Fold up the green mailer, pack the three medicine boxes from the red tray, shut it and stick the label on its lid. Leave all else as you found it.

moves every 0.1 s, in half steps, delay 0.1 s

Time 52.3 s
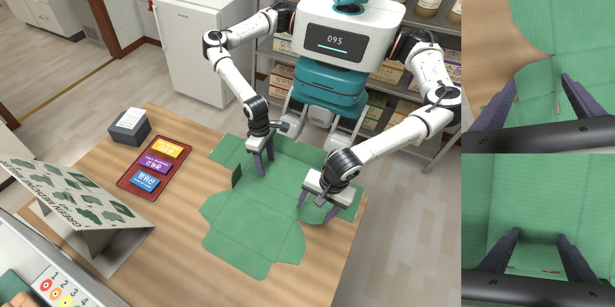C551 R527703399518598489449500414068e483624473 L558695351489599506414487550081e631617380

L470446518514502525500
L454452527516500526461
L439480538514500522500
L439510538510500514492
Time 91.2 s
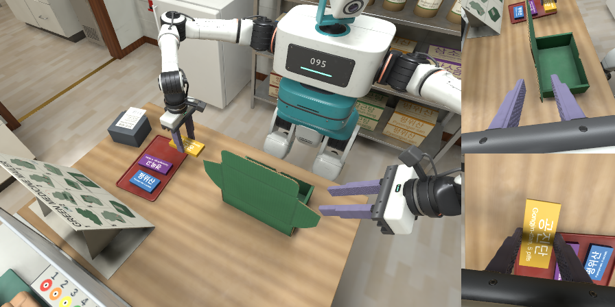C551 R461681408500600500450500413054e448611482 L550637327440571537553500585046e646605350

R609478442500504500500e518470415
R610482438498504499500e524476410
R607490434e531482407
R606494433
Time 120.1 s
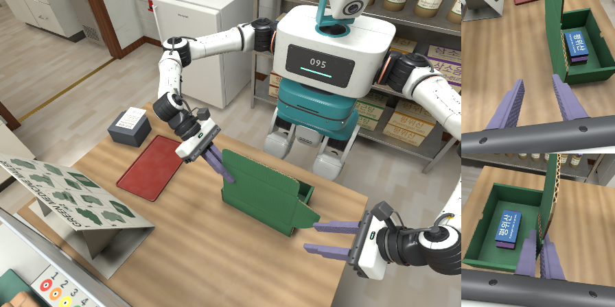C551 R498663360560571463448500414008e452621459 L542662316440571537552500585050e634614346

hold
hold
hold
L508498510
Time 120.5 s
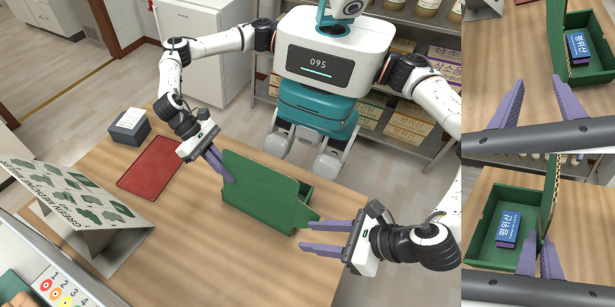C551 R498663360561571463448500414008e452621459 L541663317440571537552500585050e634615346

L513498524502500501500
L514498539
L512500552
L498500562
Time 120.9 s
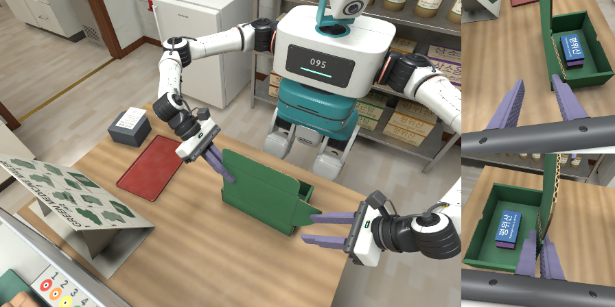C551 R498663360561571464449500414008e452621459 L544662325440571537552500586050e643614347

L481500562
L462498551
L452498540502502501487
L448498529e467490494
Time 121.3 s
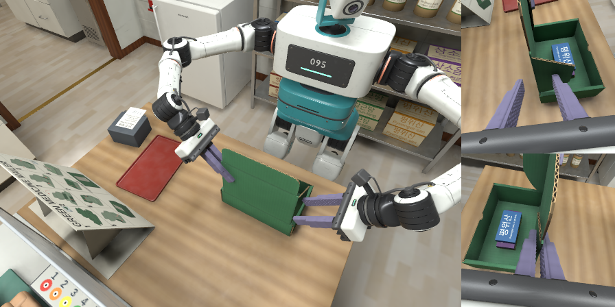C551 R497663360561571464449500414008e452621459 L538662336440571537553500585050e643614348

R504500498500502500500 L449500520500500500468
L461500514
L473500510
L485500507
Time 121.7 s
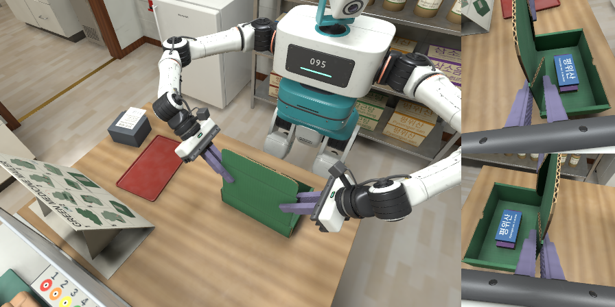C551 R497663360560571463448500415008e452621460 L529662340441571537553500585018e637612347

hold
hold
L500502500502498501482
hold
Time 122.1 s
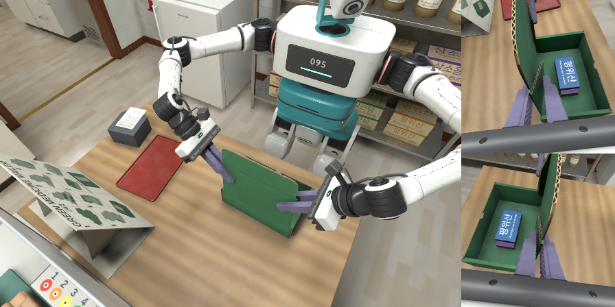C551 R497663360560571463447500415008e452621459 L529662340440571538553499585018e637612347

L500500500500500500500
hold
L498500499
hold
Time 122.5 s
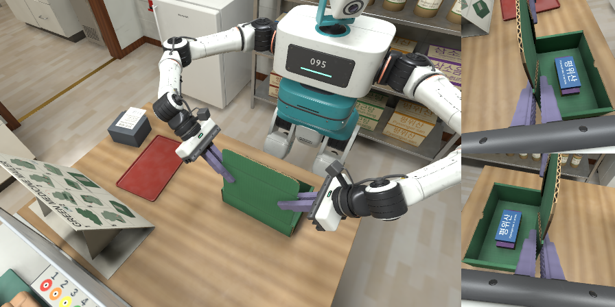C551 R498663360561571464449500414008e452621459 L529662340440571538554499584008e637612347

L498500499
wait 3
R500500500500502500540
R500500500500502500540
R500500500500502500540
R500500500500502500540
R500500500500502500540
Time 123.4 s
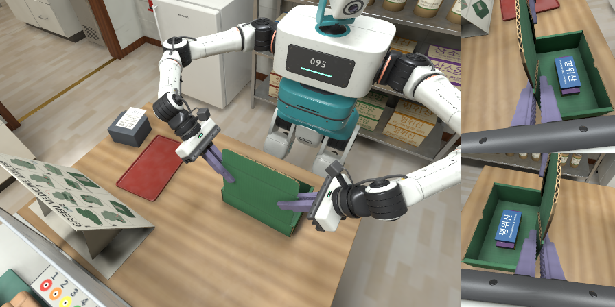C551 R498663360560571464448500414029e452621459 L529662340440571538553499585008e637612347

R498500499500502500530
hold
hold
hold
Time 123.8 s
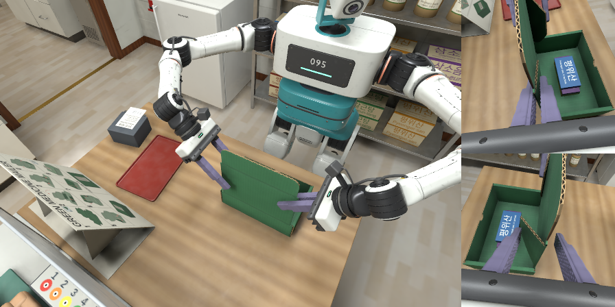C551 R497663360560571463448500415059e452621459 L529662340440571538553499585008e637612347

hold
R500500500
R498500510
R494500523
R489500534
R477500540
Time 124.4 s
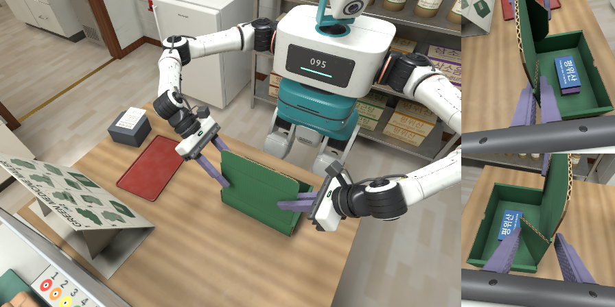C551 R497663363560571463447500415059e450621464 L529662340440571538553499585008e637612347

R451500546e488498545
R428498547e490494546
R419482536496500502500
R427462517492498504496
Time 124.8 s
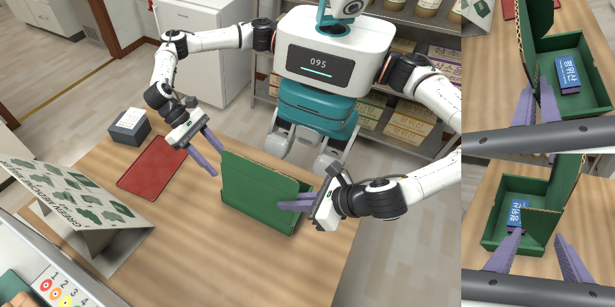C551 R487662372560571463447500415059e448621472 L529662340440571538553500585008e637612347

R452440481491498506500
R478422451489500509491
R493414437485502511500
R500416434483502510500
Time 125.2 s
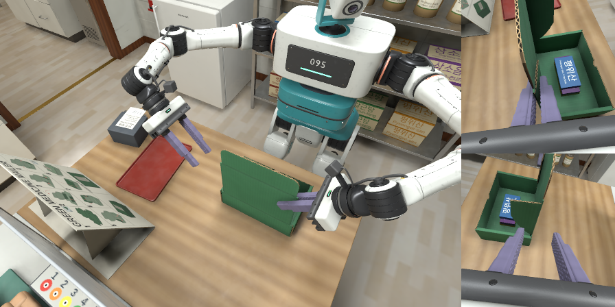C551 R475647367556570456448489415050e450615468 L529662340440571538553499585008e637612347

R523432433487500508500
R551452431492500504500
R572478436
R585494442499502502500e524482456
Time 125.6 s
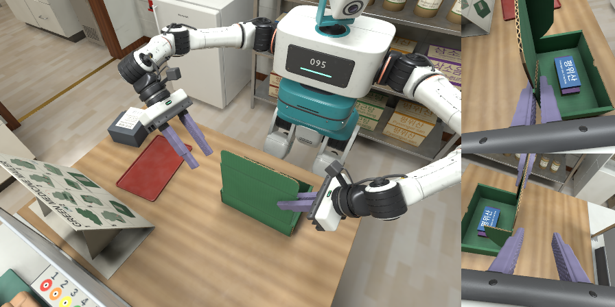C551 R480635354553569451449480416050e454610458 L529662340440571538553500585008e637612347

R591500444
R589500445
R586500448
R580498451
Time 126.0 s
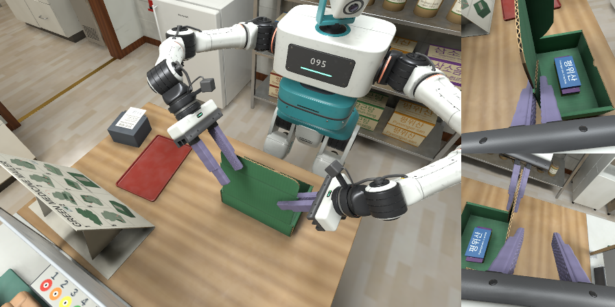C551 R502634340552570451449480417050e462607444 L529662340440571538553499585008e637612347

R560500464
R536500476
R515500489
hold
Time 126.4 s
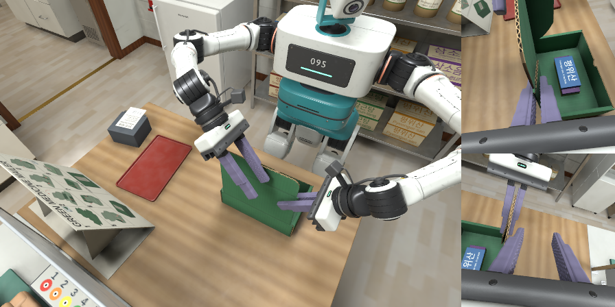C551 R514634333552570451448480417050e467606437 L529662340440571538553499585008e637612347

hold
R505498513501498498500
R513500526506496495500
R520506538514498490500
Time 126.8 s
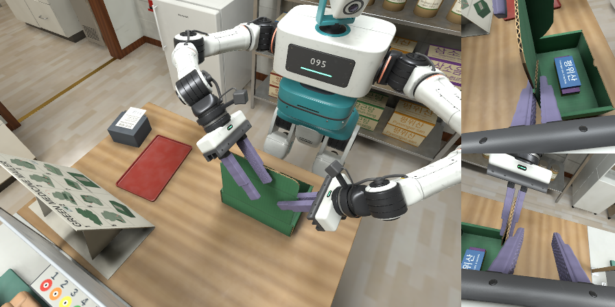C551 R515634334553570452449481416050e466606439 L529662340440571538553500585008e637612347

R525518544524498487500
R522532538529498483500
R519546533531498483500
R518562530530498485500
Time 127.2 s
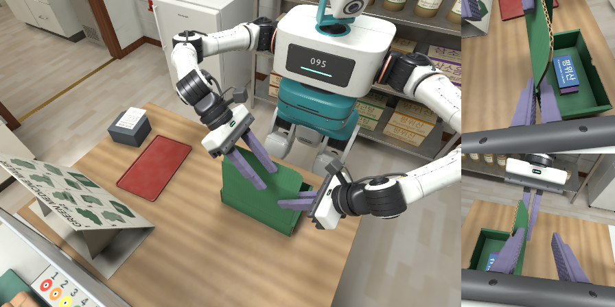C551 R519637342562570464448501415049e466609438 L529662341441571538554500584008e637612347

R514572525526498487488e502528490
R510562517517498493500
R506546509508498499500 L497500493502496501540
R500530503 L498500496500496500540
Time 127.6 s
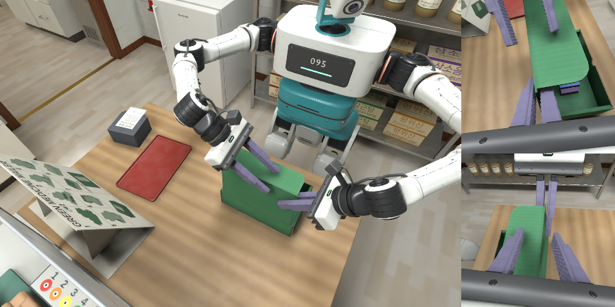C551 R522648347569568475450520416037e466614437 L529662340440571538554500584008e637612347

L500500497500498500540
L500500497500498500540
L500500500500498500540
L499498504501500498523
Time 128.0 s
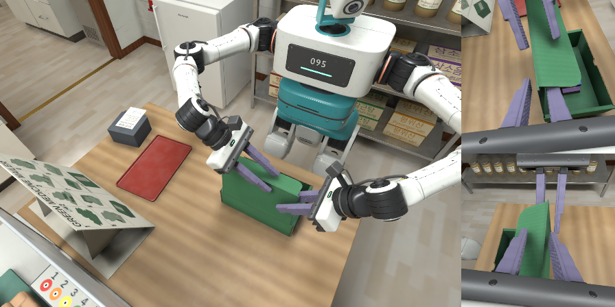C551 R523649348569569477451521415038e466614437 L529663339440570537553500585046e637612347

L498498503
hold
hold
hold
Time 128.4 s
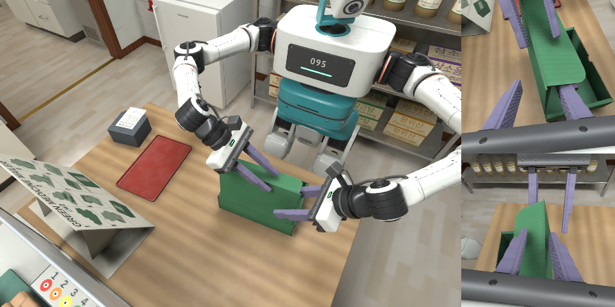C551 R522649348569569477451521415038e466614437 L529663339440571538553500585058e637612347

L499498504
L508498506
L519498508
L529498508
L539500500
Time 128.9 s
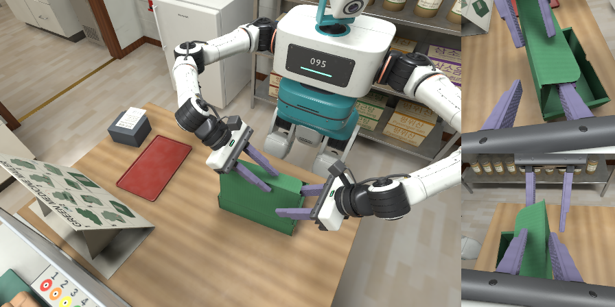C551 R522649348569569477451521416038e466614437 L532662341440571538553500585058e641612347

L558502484
L571502464
L574504457506496499500
L566506458512490496495
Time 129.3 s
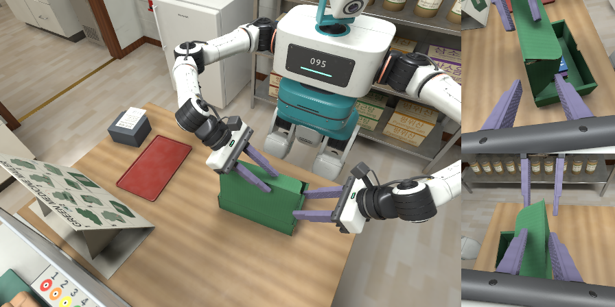C551 R522649347569569476450520416038e466614437 L543662337440571537553500585058e649614349

L536512469524480490500e506502502
L504518481535470485490e483500493
L490522486540466481500
L490524486540466481494
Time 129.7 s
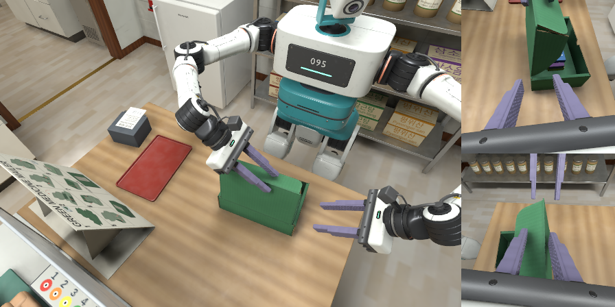C551 R522649347569569476450520416038e466614437 L552665330438568540539481590048e651615350

L489522485540464481500
L489522485541464483494
L489522485541464483500
L489522485541464483495
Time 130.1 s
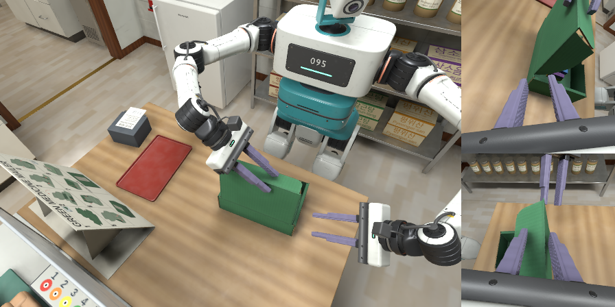C551 R522650347569569476450520416038e466614437 L549670326436562545505445584036e645618348

L489520485539464483500
L490522483539464483494
L490522483541462483500
L487522484541464483495e485508497
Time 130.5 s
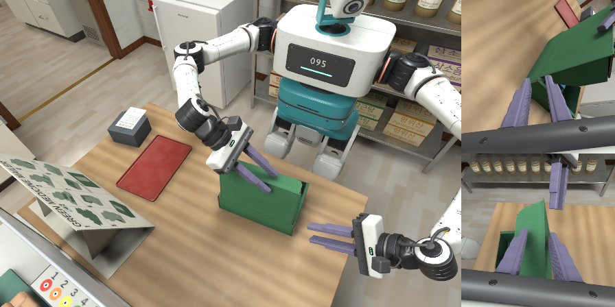C551 R522650347569569476450520416038e466614437 L547675323431557545476423559025e642621347

L482524487538466485500e485506497
L472528498532472489500
L451538517522482493500
L432546535510492500500
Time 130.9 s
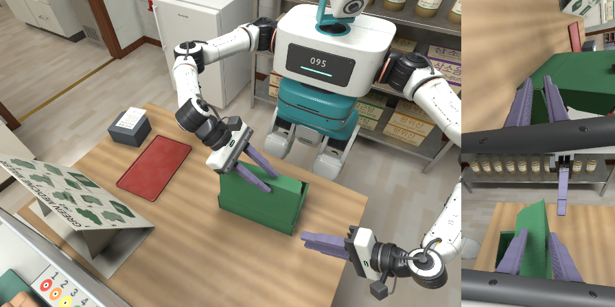C551 R522650347569569476450520416038e466614437 L543680321427553544457415531020e638623346

L425546545504498505500
L426544546503500507500
L433540543
L446536538502498504500
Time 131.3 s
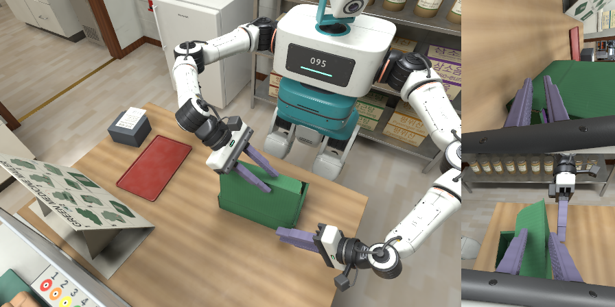C551 R522650347569569476450520416038e466614437 L525691332425548545458412524020e628632346

L474520530
L498506523
L506500512
hold
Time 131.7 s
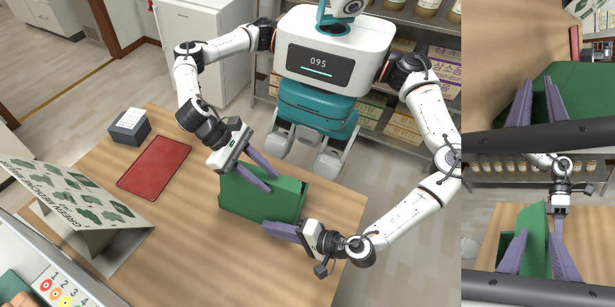C551 R522650347569569476450520416038e466614437 L520695338424547545459412523020e629633346

hold
hold
hold
R504510505498498503500 L501500498500498500500
R510514517491494506500 L504502498500494500500e513490499
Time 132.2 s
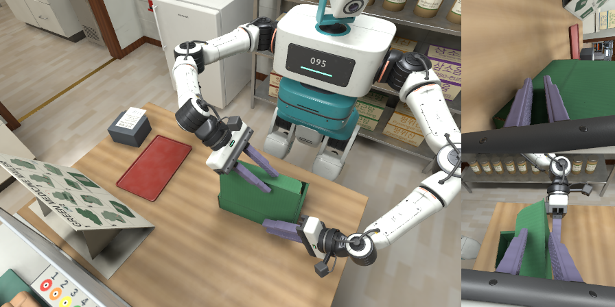C551 R523650348568569476451520415038e465614438 L521695338423547544459412523020e630633346

R518520530483488510500 L508502499500490500500
R524528539476486513500 L510500497500488500500
R526536540472490515500 L507500497500490500500
R521540539471494517500 L506502499500492500500
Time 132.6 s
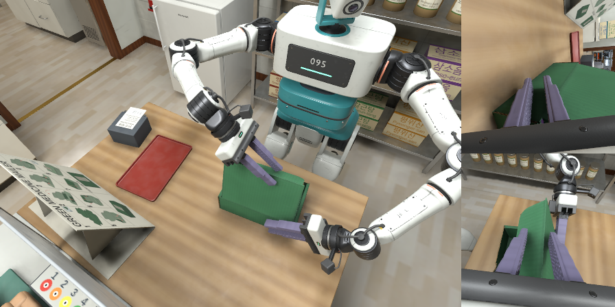C551 R527653355566570472457504410038e461615443 L522694338420547538458412520020e634632346

R518542537469496517500
R515546535467498516500
R513548531467500516500 L502504504
R512550528469500517505
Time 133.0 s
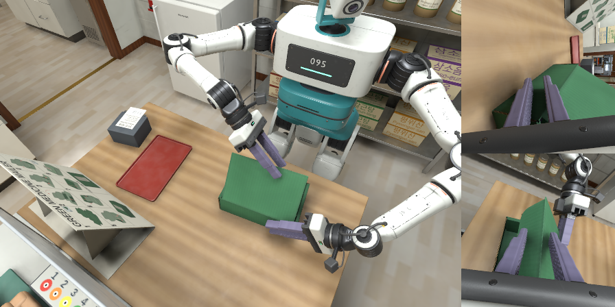C551 R532661365557568453460473412039e452617459 L523694337419547536457412519020e636631346

R508552523469500517500
R508552520471500514500 L501504506
R507548515478498511500
R505540511485498507504e495520511
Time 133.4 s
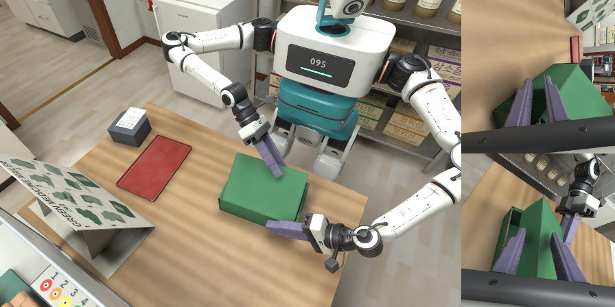C551 R534671370550562439464451421045e450621466 L523694337419547536457412519020e636631346

R504534508e501516506
R503528507503500500504e502512497
R503520507516500494500e504492488 Le500500500
R501510506527500490505e505478482 Le498500499
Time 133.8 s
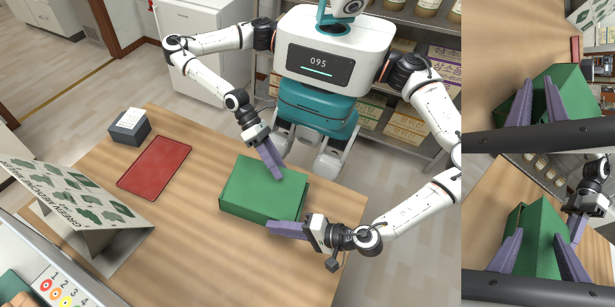C551 R535676372551562441464453419053e450622466 L523695337419547536457412519020e636631346

R503502507534502487500
R505502511534500487505
R506510512532500486500
R508518513532500486500
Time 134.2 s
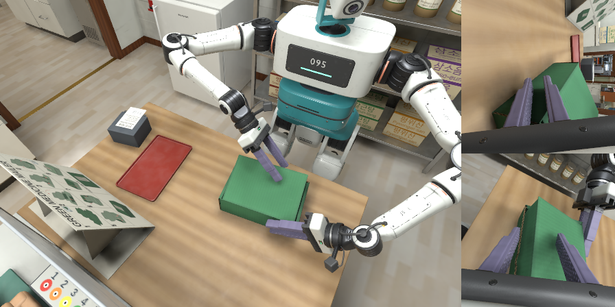C551 R536677374557568455460475412064e451620463 L523695338419547536457412519020e636631346

R506526512524500490500
R504530508516500494500
R500530503510500497500
R499526502507500497500
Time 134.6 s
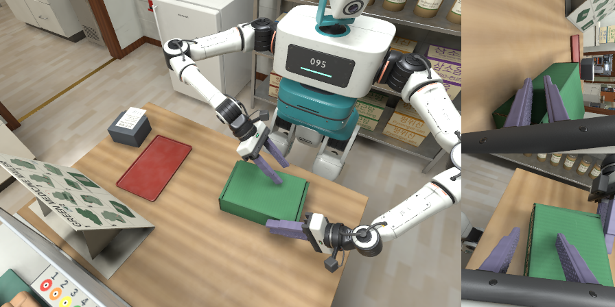C551 R537683376562571466459493409064e452624460 L523695338419547536457412519020e636631346

R500514500
R500506500
R500504500
hold
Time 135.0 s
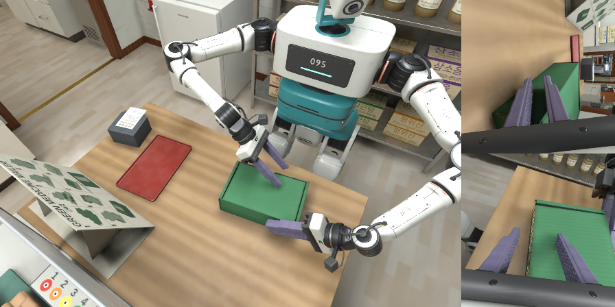C551 R537684376563570467459494409064e452625459 L523695338419547536457412519020e636631346

hold
R500490500 L493500485
R497472500 L492498470
R485448507498500503500 L509482455498500496500
R470438523495502507500e488458538 L531464446497500490500
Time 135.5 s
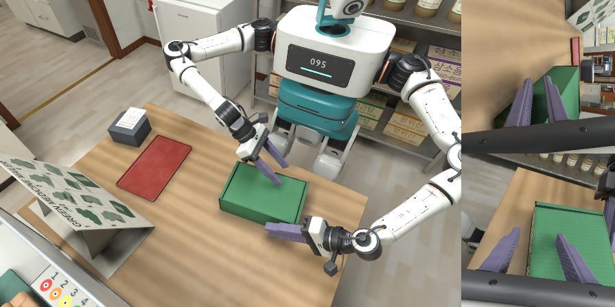C551 R536680376563571467459494409064e451622461 L522694333420547536457412519020e634630346

R437456544494504513500 L555448453495500487500
R406486564489506519500 L572442463493500485500
R395502573488508521500 L579440467493500485500
R393504572490508522500 L581440471493500485513
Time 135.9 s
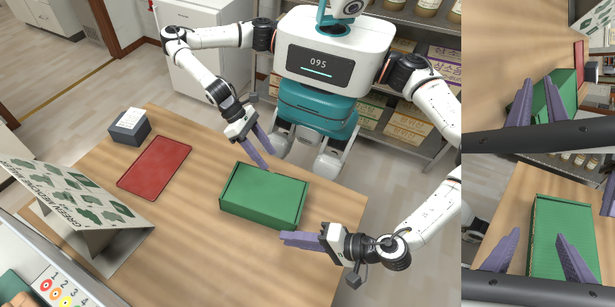C551 R520673388553575460456483412064e447618484 L535682323425556534449417523020e642619347

R393506572490506522500 L582438487491498484500
R393504572488506524500 L583438504488498482537
R392504574488506524500 L577442527485496480500
R392504574490506522506 L570446547484494481540
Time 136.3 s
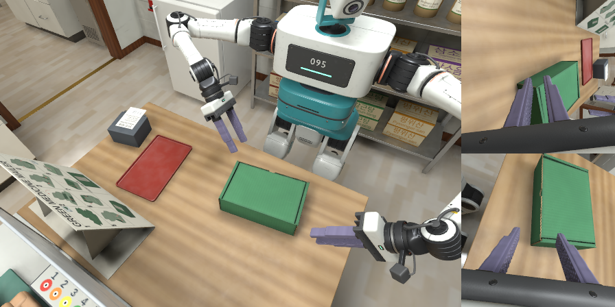C551 R499673402539578451455469416064e450620506 L551670321430566528440425527020e653610351

R392504574490506522500 L565450558484492481540e582478550
R392504574490508525500 L559456556484492481530e571498545
R391502572490508525500e568522591 L542468541488494486500e548502533
R391502572490508522500e570526581 L525480527493498493500
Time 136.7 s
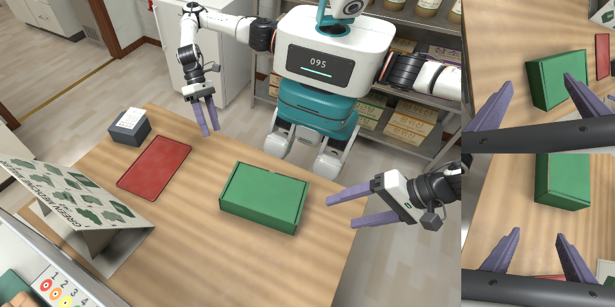C551 R473674421520578441458452423070e466625538 L567658333440579513427439533090e673605363

R391502572490508522500e569524568 L512492514498500496500
R390502574488508524500e565520553
R392502574488508524500e561520545 L499500502
R392502574490508522500e550520533
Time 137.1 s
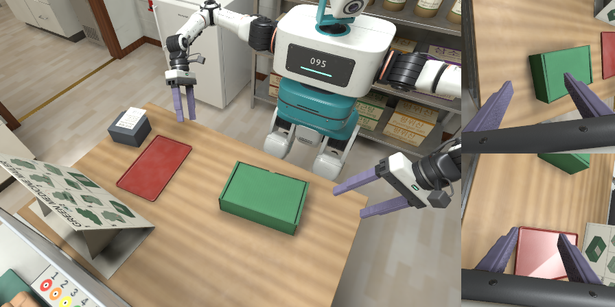C551 R448674437503574433463439430070e481630551 L569656335441580510426442533090e675605364

R391500572490508522500e540522523
R392500574488508524500e535522517
R394498575488508524500e526524511
R395498573490508522500e515526503
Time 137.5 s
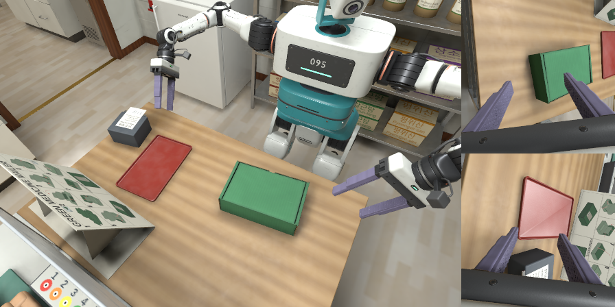C551 R425674454487567427471427438070e489635554 L569656335442580511426442533090e674605364

R404500567491508520500e503528495
R419500556492506519500e500526493
R444500539495504514500
R466500525497504508500
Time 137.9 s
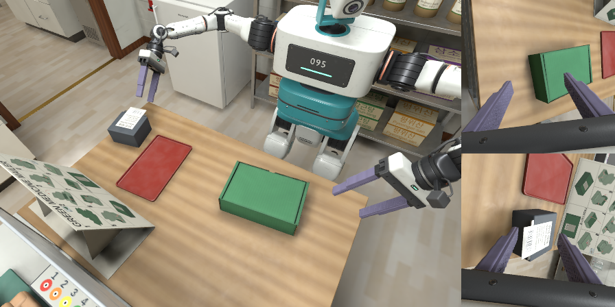C551 R405674468475558423480419445070e489641553 L569656335442580511426442533090e674604364

R483498510
hold
R500500500
hold
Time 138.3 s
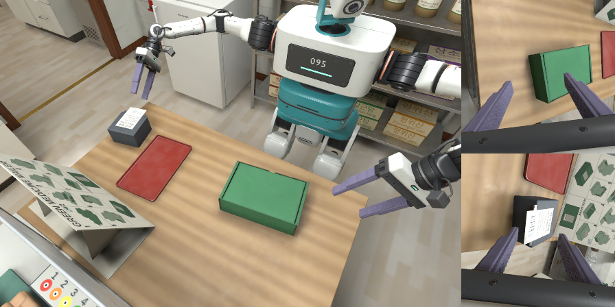C551 R402674470473557423481418446070e489641553 L569656335442580511426442533090e675604364

R500502500502500501490
R496512495
R492524487500498500480
R488530482500496500500
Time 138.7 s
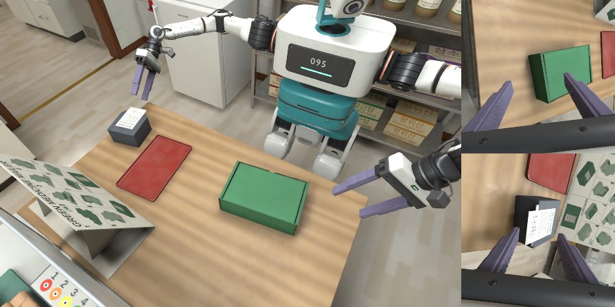C551 R401676469473557423481418446050e488641552 L569656335442580511426442533090e675604364

R489532478
R492526477
R493520478500500500500
R492516480
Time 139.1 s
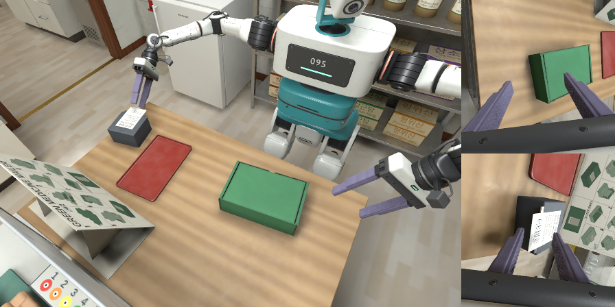C551 R399682464474558423482418445050e484641550 L569656335442580511426442533090e674604364

R493512483
R497506490
hold
hold
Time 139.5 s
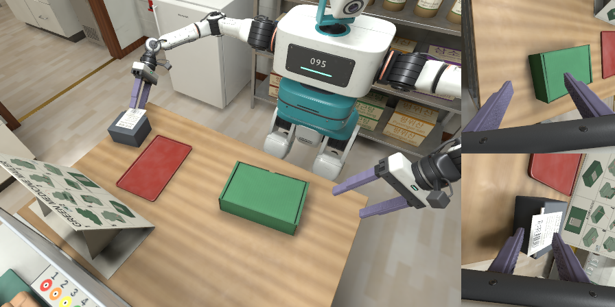C551 R398684462474558423482418445050e482641549 L569656335442580511426442533090e674604364

R500500500500500500460
R500500500500500500460
R500500500500500500460
R500500500500500500465
hold
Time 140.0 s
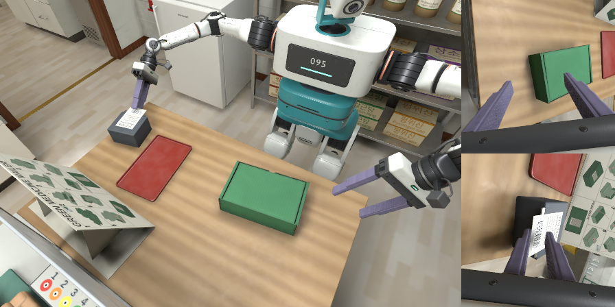C551 R398684463474558423482418445010e483641549 L569656336442580511426442533090e674604364

hold
hold
hold
hold
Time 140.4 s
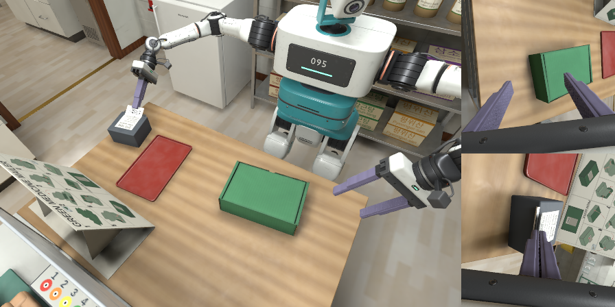C551 R398682461473556421483417447000e482641549 L569656335441580511426442533090e675604364

hold
hold
R502508504
R502498504e497496500
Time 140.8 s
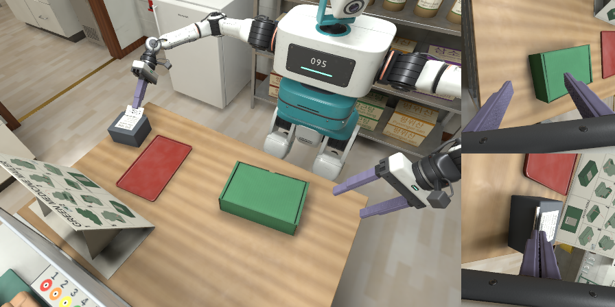C551 R398682461473556421483417447000e482641549 L569656335442580511426442533090e675604364

R502484504e497496500
R501470506
R503456510
R503442507
